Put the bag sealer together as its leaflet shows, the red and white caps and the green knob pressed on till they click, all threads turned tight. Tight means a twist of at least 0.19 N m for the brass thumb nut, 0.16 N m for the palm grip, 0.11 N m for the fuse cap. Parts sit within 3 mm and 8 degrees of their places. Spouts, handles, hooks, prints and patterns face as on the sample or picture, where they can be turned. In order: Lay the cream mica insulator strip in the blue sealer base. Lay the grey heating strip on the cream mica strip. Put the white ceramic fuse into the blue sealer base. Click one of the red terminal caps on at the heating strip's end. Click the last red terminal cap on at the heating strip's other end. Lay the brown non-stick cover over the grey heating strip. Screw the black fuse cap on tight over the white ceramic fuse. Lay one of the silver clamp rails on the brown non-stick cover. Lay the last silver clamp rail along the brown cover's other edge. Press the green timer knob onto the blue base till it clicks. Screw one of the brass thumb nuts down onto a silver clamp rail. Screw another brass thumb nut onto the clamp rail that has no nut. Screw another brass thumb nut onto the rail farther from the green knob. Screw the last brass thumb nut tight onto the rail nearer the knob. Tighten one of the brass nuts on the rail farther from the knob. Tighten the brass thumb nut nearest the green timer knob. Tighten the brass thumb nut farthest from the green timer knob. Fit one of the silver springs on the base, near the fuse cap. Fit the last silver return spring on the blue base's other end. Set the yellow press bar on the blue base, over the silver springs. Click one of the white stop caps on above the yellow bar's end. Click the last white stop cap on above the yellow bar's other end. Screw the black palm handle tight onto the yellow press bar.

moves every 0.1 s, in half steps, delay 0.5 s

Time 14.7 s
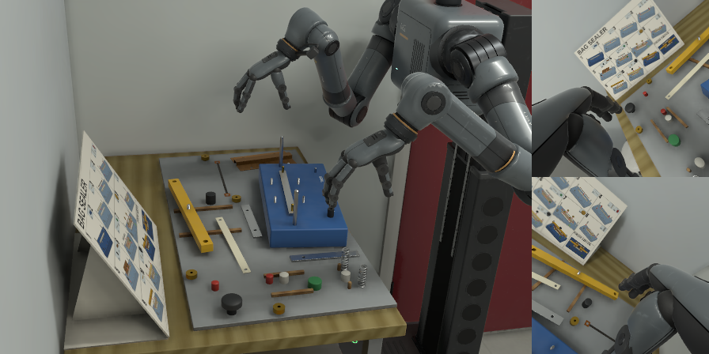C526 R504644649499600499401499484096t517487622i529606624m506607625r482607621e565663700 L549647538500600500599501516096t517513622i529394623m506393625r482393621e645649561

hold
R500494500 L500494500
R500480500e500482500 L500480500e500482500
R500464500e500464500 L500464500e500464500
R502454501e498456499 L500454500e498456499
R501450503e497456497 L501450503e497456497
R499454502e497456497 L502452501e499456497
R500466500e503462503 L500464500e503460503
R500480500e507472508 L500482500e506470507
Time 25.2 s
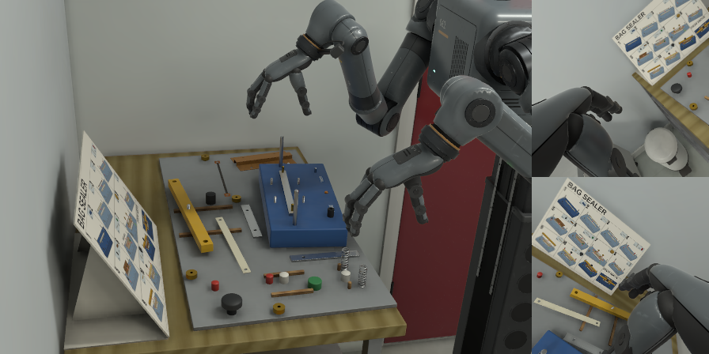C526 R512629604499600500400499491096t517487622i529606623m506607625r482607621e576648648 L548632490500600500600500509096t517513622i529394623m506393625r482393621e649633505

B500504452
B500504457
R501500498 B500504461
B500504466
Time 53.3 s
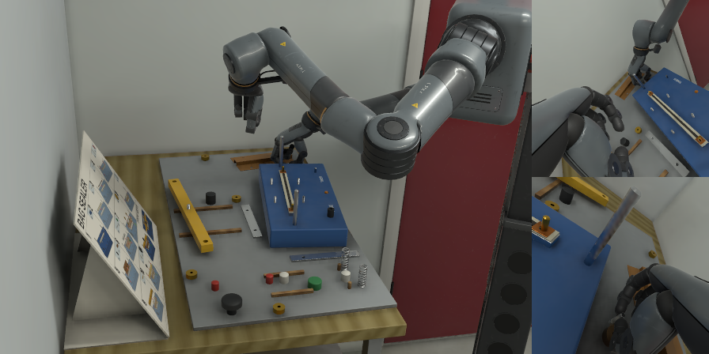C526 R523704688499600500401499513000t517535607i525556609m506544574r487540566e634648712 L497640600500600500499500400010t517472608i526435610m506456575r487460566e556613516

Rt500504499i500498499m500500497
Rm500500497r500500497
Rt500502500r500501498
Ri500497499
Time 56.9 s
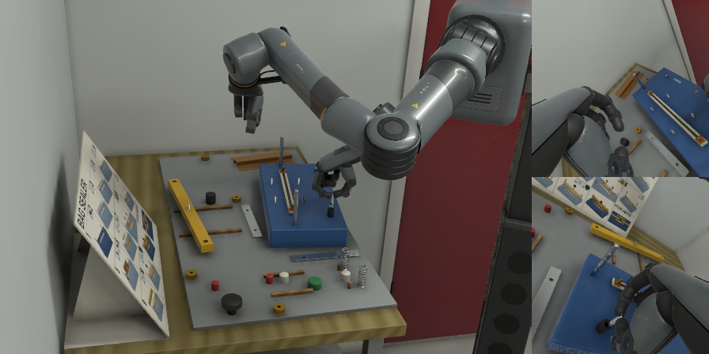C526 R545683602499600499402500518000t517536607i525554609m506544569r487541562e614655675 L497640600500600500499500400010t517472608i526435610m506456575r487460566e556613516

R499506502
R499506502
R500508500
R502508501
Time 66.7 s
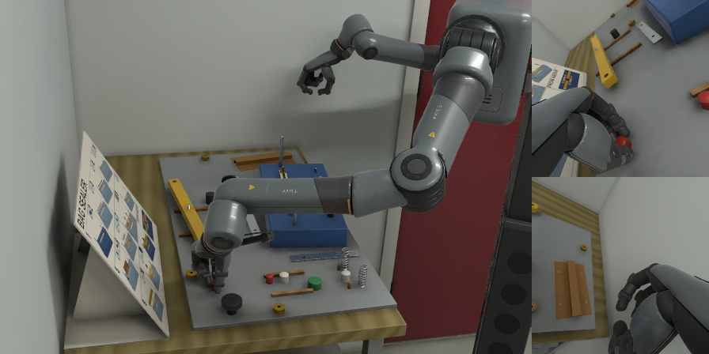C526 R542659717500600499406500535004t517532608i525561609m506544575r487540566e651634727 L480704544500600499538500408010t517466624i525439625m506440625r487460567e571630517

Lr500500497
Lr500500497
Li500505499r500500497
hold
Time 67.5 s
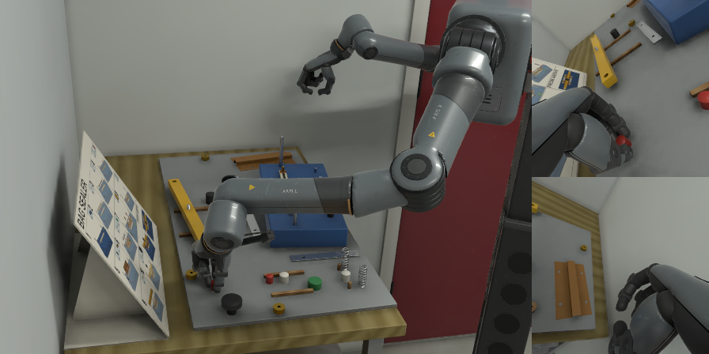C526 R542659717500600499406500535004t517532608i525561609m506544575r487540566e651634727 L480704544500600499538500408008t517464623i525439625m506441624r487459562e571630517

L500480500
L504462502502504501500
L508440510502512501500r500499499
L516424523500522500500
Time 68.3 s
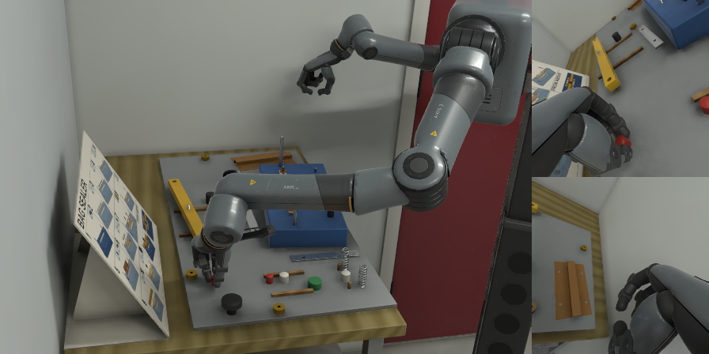C526 R542659717500600499406500535004t517532608i525561609m506544575r487540566e651634727 L480700544499600500537500407007t517464623i525440624m506441624r487458557e571628515

L549452575501556498500
L553458577501558498500t502490497e470486508
L553462577501560498500
L554466579500560500500
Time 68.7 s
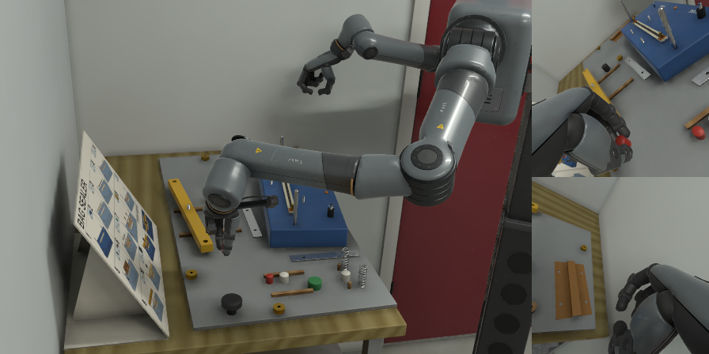C526 R542659717500600499406500535004t517532608i525561609m506544575r487540566e651634727 L486684552498600500512500401007t517464623i525440624m506441624r486458556e572623511

L555474582500558500500
L557482583501558498500t501491498i500505499
L557492583501558498500t501490497
L554508579500556500500i500506498
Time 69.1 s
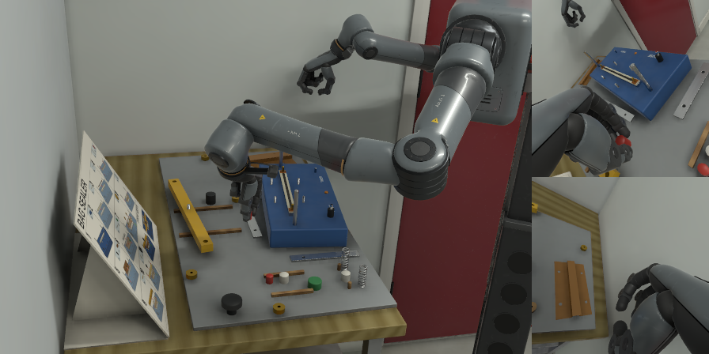C526 R542659717500600499406500535004t517532608i525561609m506544575r487540566e651634727 L499672570498600500464499407007t517464623i525440624m506442624r486458556e566619512

L548534572500552500500
L540552558500546500500t502490497
L523556532500530500500
L509546513500516500500
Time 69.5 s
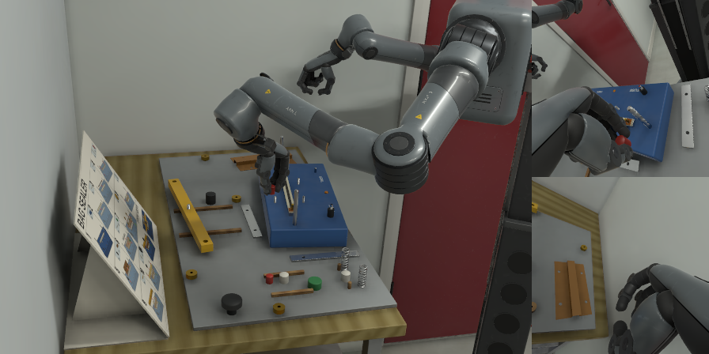C526 R542659717500600499406500535004t517532608i525561609m506544575r487540566e651634727 L510667586498600500431499427007t517464623i525440624m506442624r486458556e560621517

L503524503
L501506498t501493498i500504499m500503499
L501500498
hold
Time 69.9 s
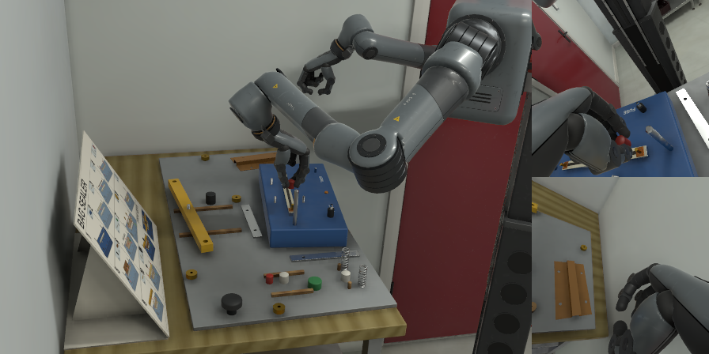C526 R542659717500600499406500535004t517532608i525561609m506544575r487540566e651634727 L520674602498600500408499460007t517464623i525440624m506442624r486458556e553626528

L500502500501500498500
L497510501498500495500
L496516500499500493500
L497516501500500496500
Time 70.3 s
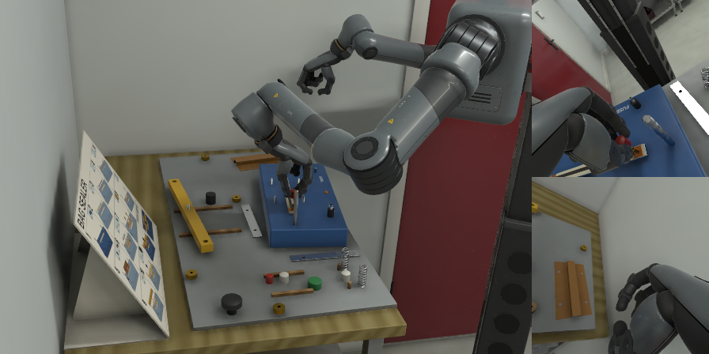C526 R542659717500600499406500535004t517532608i525561609m506544575r487540566e651634727 L522680603498600500406499467007t517464623i525440624m506442624r486458556e553628531

L499514502
L500510500
L500508500
L500508500
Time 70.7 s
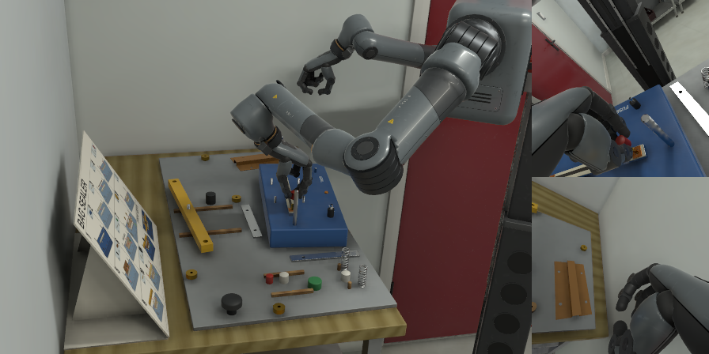C526 R542659717500600499406500535004t517532608i525561609m506544575r487540566e651634727 L522681603500600500406500467007t517464623i525440624m506441624r486458556e553629531

L500508500
hold
hold
hold
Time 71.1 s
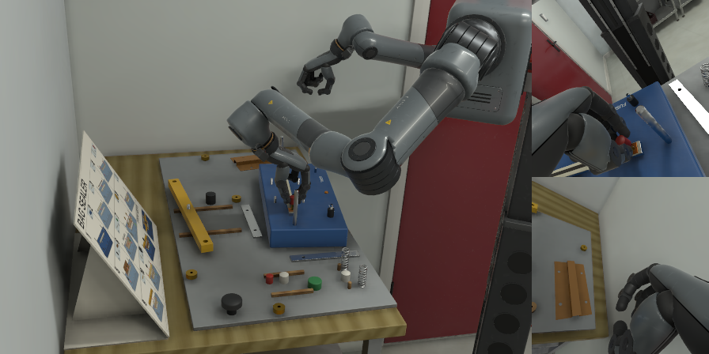C526 R542659717500600499406500535004t517532608i525561609m506544575r487540566e651634727 L521684604502600500406502467007t517464623i525440624m506441624r486458556e552630533

L500504500t501496499i500503499m500502499
L500510500t500499500i500501500m500501500
L500508500t500501500i500499500m500499500
Lt500501500i500498500m500498500
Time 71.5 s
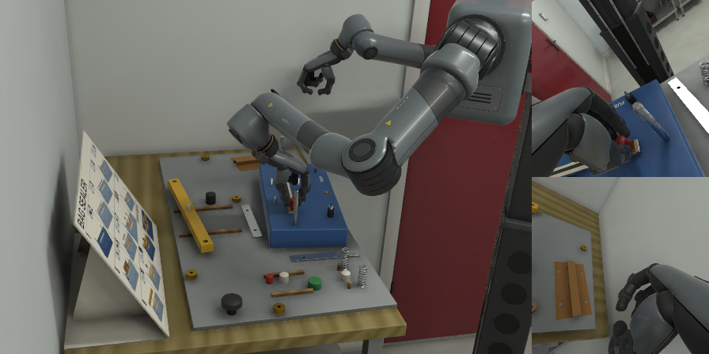C526 R542659717500600499406500535004t517532608i525561609m506544575r487540566e651634727 L521686604502600500406502467007t517464623i525440624m506441624r486458556e553630533

L504492500500500504500t500502500i500498500m500498500
L506482501501500507500t500502500i500497500m500497500
L504478500t500503500i500497500m500496500
L502480501t500503500i500498500m500497500r500501502
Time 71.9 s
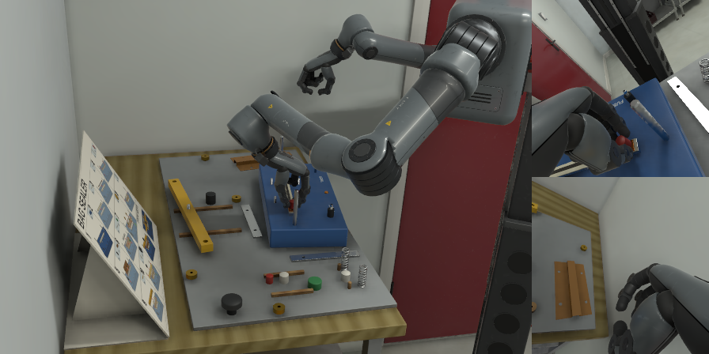C526 R542659717500600499406500535004t517532608i525561609m506544575r487540566e651634727 L521687604502600500406502467009t517466624i525439625m506441624r486458556e553631533

L500488500t500503500r500501505
Lm500499500r500501505
Lr500501505
Lr500501505
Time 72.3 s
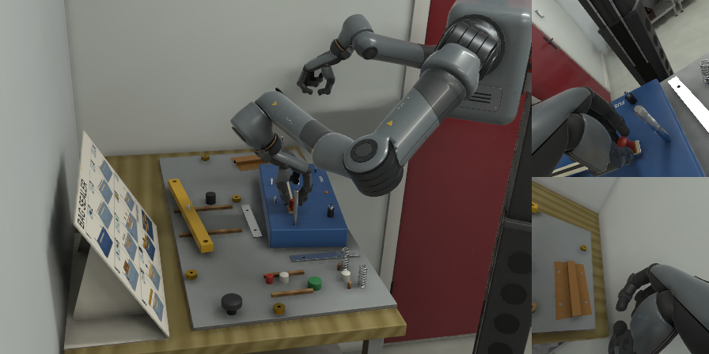C526 R542659717500600499406500535004t517532608i525561609m506544575r487540566e651634727 L522684604499600500406499467015t516468624i525436625m506438624r486458556e553630532

Lt500496500i500503500m500503500r500501505
Lt500494500i500505500m500505500
L500502500r500500502
Lt500495500i500505500m500505500
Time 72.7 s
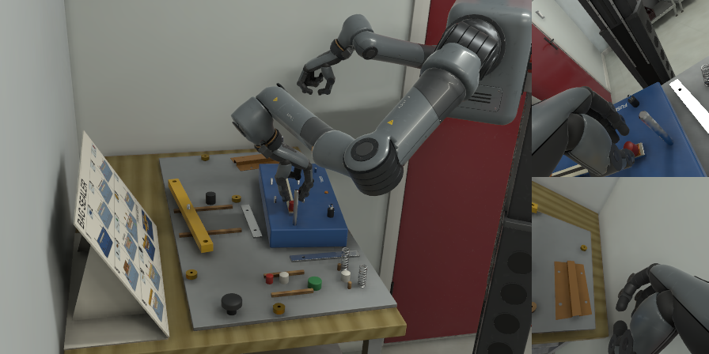C526 R542659717500600499406500535004t517532608i525561609m506544575r487540566e651634727 L522683604499600500406499467019t516471624i525435625m506436624r487459561e553629531

Lt500495500i500505500m500505500
L500502500t500495500i500505500m500505500
L500504500t500495500i499506500m500505500
L500514500t500496500i499505500m500505500
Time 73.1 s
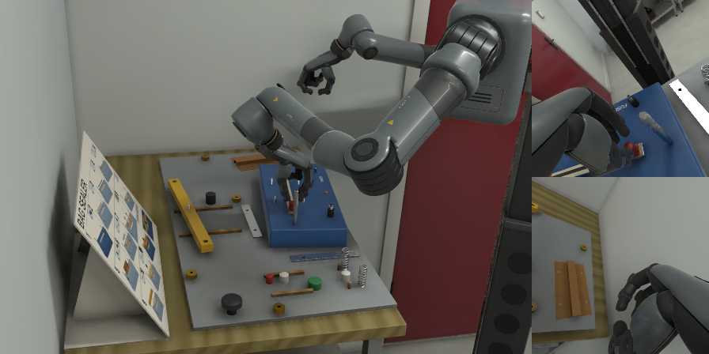C526 R542659717500600499406500535004t517532608i525561609m506544575r487540566e651634727 L522683604499600500406499467012t516467624i525438625m506439624r487460566e553629531

L500524500t501496499i500503499m500502499
L499530497t501491497i500505498m500504498r500500497
L499532497t501488496i499507497m500506497
Lr500500497
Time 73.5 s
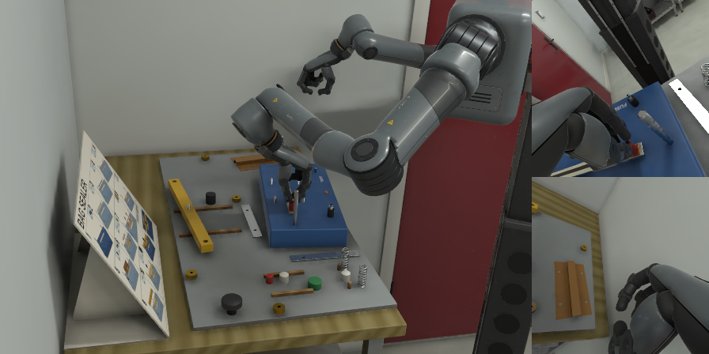C526 R542659717500600499406500535004t517532608i525561609m506544575r487540566e651634727 L522683604499600500406499467000t516461624i524444625m506445625r487460567e553629531

Lr500500497
Lr500500497
L502530496
Lr500500497
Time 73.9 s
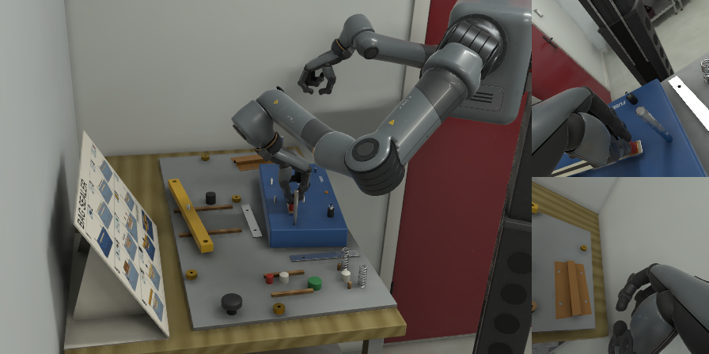C526 R543659717499600499406500535004t517532608i525561609m506544575r487540566e651634727 L522685604498600501406498467000t517458623i524446625m506447624r487460565e553630532

hold
L496500500500500500500i499507498
L496492498499500497500t501495498i500504498m500502498r500500501
L499486497t500504499i500497499m500496499r500500505
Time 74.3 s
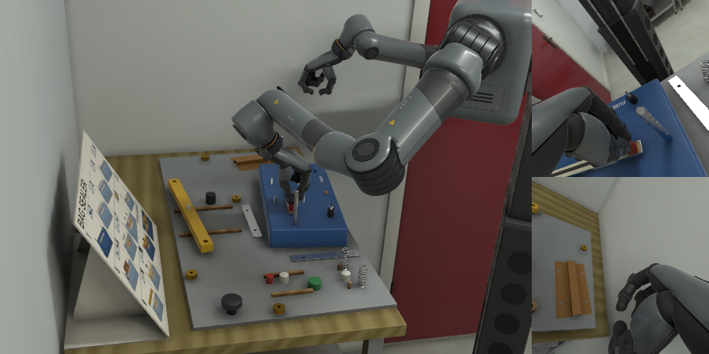C526 R543659717499600499406500535004t517532608i525561609m506544575r487540566e651634727 L522685604498600501406498467000t517458623i524446625m506447625r487460561e553630532

L501486498t500511501i501494500m500491501r500500507
Lt500511501i501493500m500492501
Lt500508501r500500503
Lm500498500
L500498500t500502500i500498500m500498500r500500501
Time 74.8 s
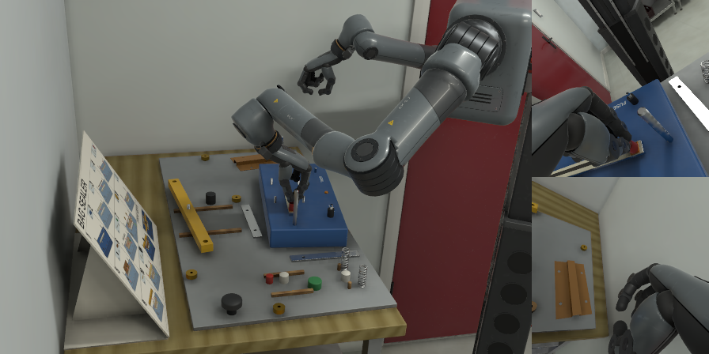C526 R542659717500600499406500535004t517532608i525561609m506544575r487540566e651634727 L521684604499600500406499467000t517457623i524446625m506448624r487460560e553629532

L501482498500494500500t500506500i501493500m500493500
L502462496500484500500t500506500
L499442488500464500500
L494434480500444500500
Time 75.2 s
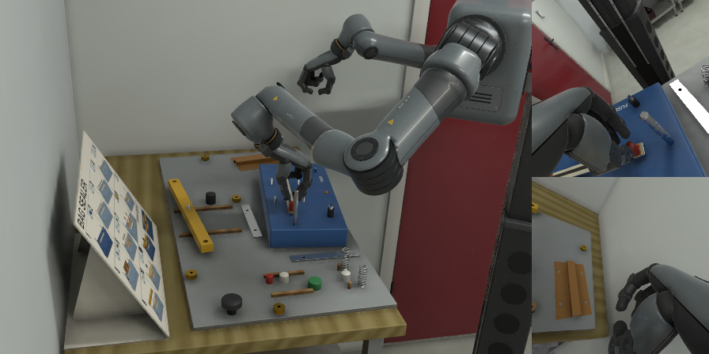C526 R542659717500600499406500535004t517532608i525561609m506544575r487540566e651634727 L522682604499600500406499467011t517467624i525440624m506440625r487460566e553629531

L492446470500434500500
L492462464500430500500
L490478458500428500500
L489490456500428500500
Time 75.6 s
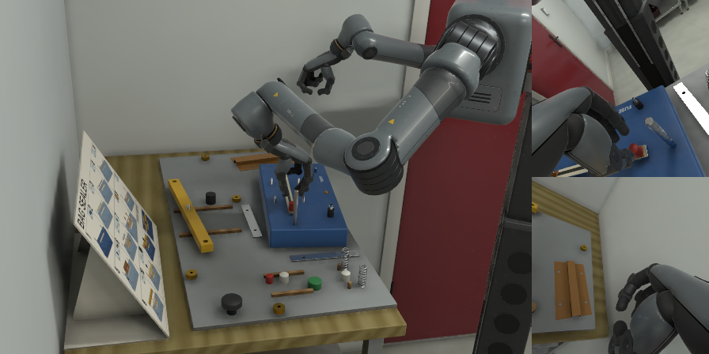C526 R542659717500600499406500535004t517532608i525561609m506544575r487540566e651634727 L522678603499600500408499462021t516472624i525434624m506434624r487460567e554628530

L489500456500428500500
L489508456502428501500e580496464
L489512456502430501500e582504474
L490514458500430500500
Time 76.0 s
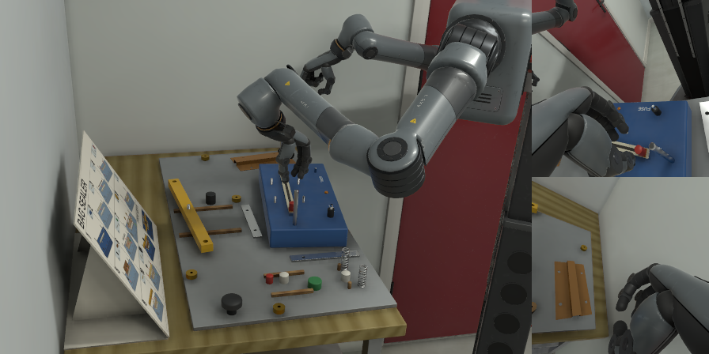C526 R542659717500600499406500535004t517532608i525561609m506544575r487540566e651634727 L520666597499600500436499424025t516473624i525432624m506432625r487460567e562623517

L490518458500428500500
L490522458500428500500
L491522461500430500500
L491524463500430500500
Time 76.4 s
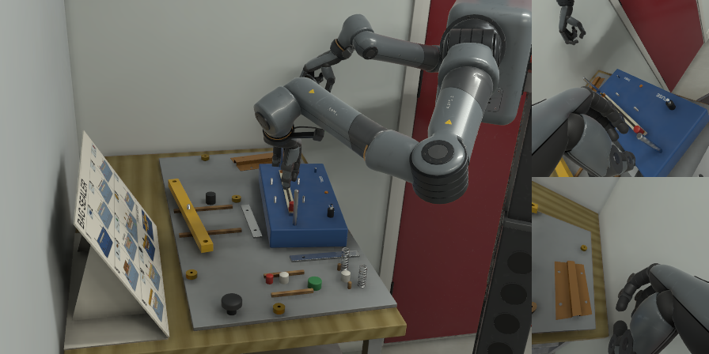C526 R542659717500600499406500535004t517532608i525561609m506544575r487540566e651634727 L517665588499600500486499401025t516474624i525432624m506432625r487460567e579620507

L491528461498428499500e564544529
L493530462498428499500
L492530464499428502500
L492532465499428502500
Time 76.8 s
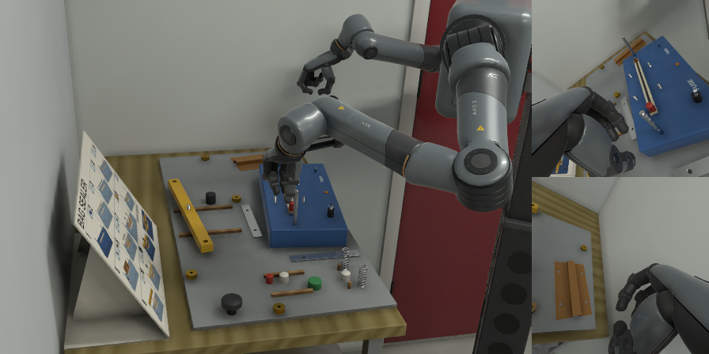C526 R542659717500600499406500535004t517532608i525561609m506544575r487540566e651634727 L515669578500600500539500408025t516474624i525432624m506432625r487460567e596622504

L492534465498430499500
L492536465498428499500
L492538465498428499500
L493540468498430499500
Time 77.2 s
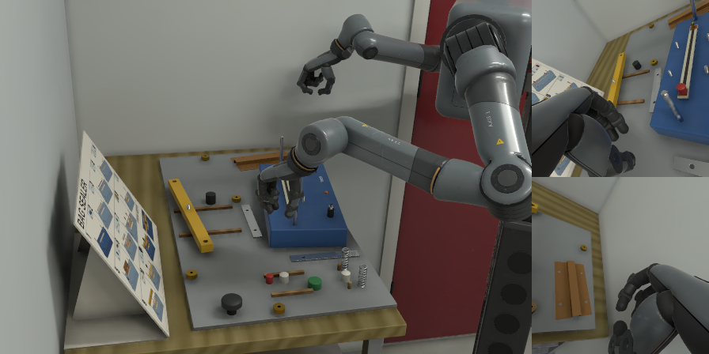C526 R542659717500600499406500535004t517532608i525561609m506544575r487540566e651634727 L513675568500600500585500448025t516474624i525432624m506432625r487460567e613633512

L492542470500428500500
L491544472500430500500
L492544479499442497500
L495540487499456497500
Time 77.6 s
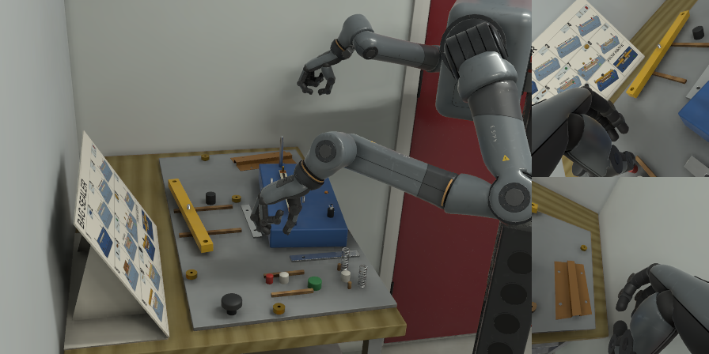C526 R542659717500600499406500535004t517532608i525561609m506544575r487540566e651634727 L511682559500600500600500500025t516474624i525432624m506432625r487460567e619645527

L498524495498476499500
hold
hold
hold
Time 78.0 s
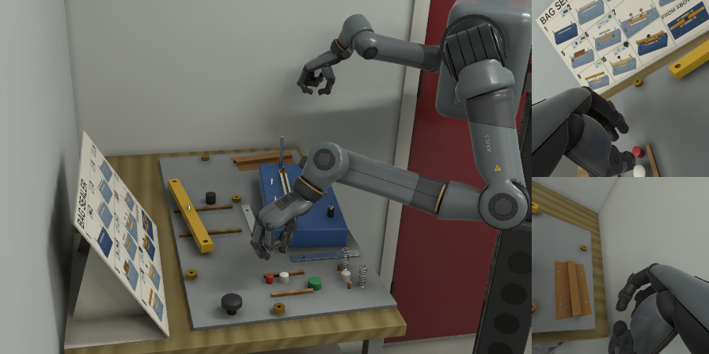C526 R542659717500600499406500535004t517532608i525561609m506544575r487540566e651634727 L509691552499600501586500551025t516474624i525432624m506432625r487460567e618653542

L498506505t500498500i500502500m500503500
L494512508501500498500t501496500i500501500m500502500
L495516506t501489497i500505499m500505498r500500498
L498520504t500499500i500501500m500501500r500500499
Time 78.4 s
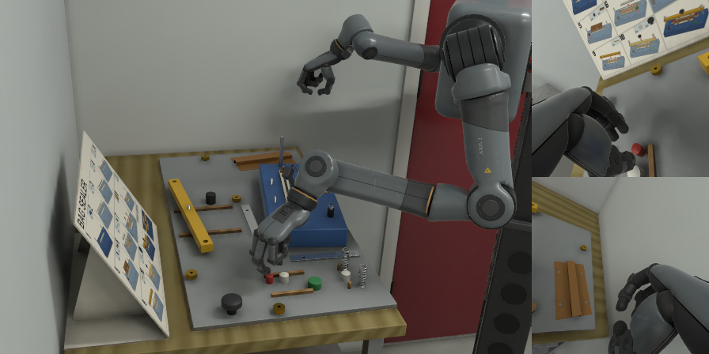C526 R542659717500600499406500535004t517532608i525561609m506544575r487540566e651634727 L509695550500600500577500563025t516474624i525432624m506432625r487460567e616655546

L502526501i500501500r500500501e502498495
L502526501r500500501
L501520498
L500512500
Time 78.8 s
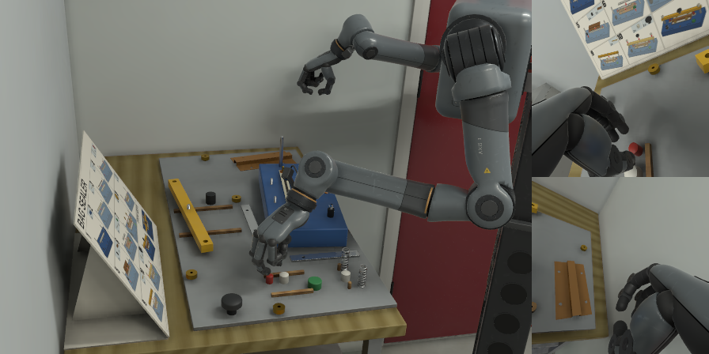C526 R542659717500600499406500535004t517532608i525561609m506544575r487540566e651634727 L509697551501600500577499563022t517472624i525433624m506434625r487460567e616655546

hold
L500506500t501501500
hold
hold
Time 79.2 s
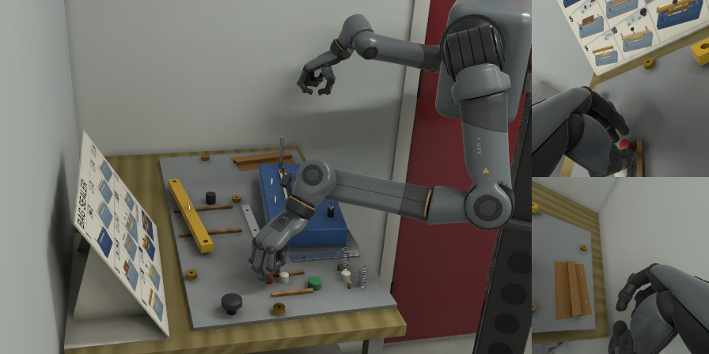C526 R542659717500600499406500535004t517532608i525561609m506544575r487540566e651634727 L509703552501600500577499563019t517470623i525435624m506435625r487460567e615655546

L501504498500508500500
L501500498500514500500
L501504498
L501506498t500501501
L500504500
